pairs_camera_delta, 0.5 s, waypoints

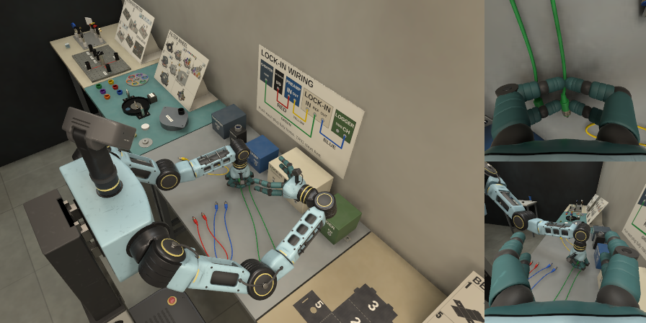R 95 42 1200, -72 -42 55, 68 -56 47, 112, tips 19 -66 131, 19 66 131, -19 66 131, -19 -66 131. L -10 107 1561, 0 70 72, -99 9 -8, 0, tips 19 6 109, 19 -8 109, -19 -12 108, -19 12 108. Base. Camera 1194, 0 -70 -72

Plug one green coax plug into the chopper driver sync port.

R: position x=-1 y=+0 z=+0 ring ring_x=+0 ring_y=+0 ring_z=+0 | L: position x=+0 y=-17 z=-19 rotation rx=+0.0 ry=-0.1 rz=+0.1 thumb thumb_x=+0 thumb_y=-3 thumb_z=-2 index index_x=+0 index_y=+4 index_z=-3 middle middle_x=+0 middle_y=+4 middle_z=-2 ring ring_x=+0 ring_y=-4 ring_z=-2 | base forward=+0 left=+0 turn_left=+0.0
